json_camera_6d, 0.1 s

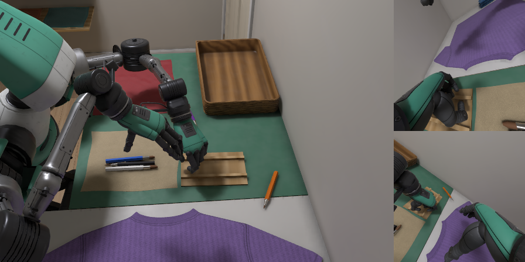R -103 40 997, 0 74 68, 100 1 -1, 96, tips 15 -12 123, 21 106 124, 4 106 125, -13 107 122, -28 104 102. L -30 101 1212, -3 78 63, -52 -55 65, 14, tips 17 -26 106, 17 -67 108, 7 -43 74, -10 -40 66, -22 -39 60. Base. Camera 937, 0 -74 -68
{"right": {"position": [-0.103, 0.040, 0.997], "rotation": [0.016, -0.676, 0.737, 1.000, 0.009, -0.013], "gripper": 0.096, "thumb": [0.015, -0.012, 0.123], "index": [0.021, 0.106, 0.124], "middle": [0.004, 0.106, 0.125], "ring": [-0.013, 0.107, 0.122], "little": [-0.028, 0.104, 0.102]}, "left": {"position": [-0.030, 0.101, 1.212], "rotation": [-0.851, 0.310, -0.423, -0.524, -0.547, 0.653], "gripper": 0.014, "thumb": [0.017, -0.026, 0.106], "index": [0.017, -0.067, 0.108], "middle": [0.007, -0.043, 0.074], "ring": [-0.010, -0.040, 0.066], "little": [-0.022, -0.039, 0.060]}, "base": [0.000, 0.000, 0.000]}

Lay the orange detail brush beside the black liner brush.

{"right": {"position": [-0.103, 0.040, 0.997], "rotation": [0.015, -0.676, 0.737, 1.000, 0.009, -0.013], "gripper": 0.096, "thumb": [0.015, -0.012, 0.123], "index": [0.021, 0.106, 0.124], "middle": [0.004, 0.106, 0.125], "ring": [-0.013, 0.107, 0.122], "little": [-0.028, 0.104, 0.102]}, "left": {"position": [0.033, 0.108, 1.204], "rotation": [-0.749, 0.421, -0.511, -0.662, -0.456, 0.595], "gripper": 0.014, "thumb": [0.017, -0.027, 0.106], "index": [0.017, -0.067, 0.108], "middle": [0.006, -0.043, 0.074], "ring": [-0.010, -0.040, 0.066], "little": [-0.021, -0.039, 0.059]}, "base": [0.000, 0.000, 0.000]}
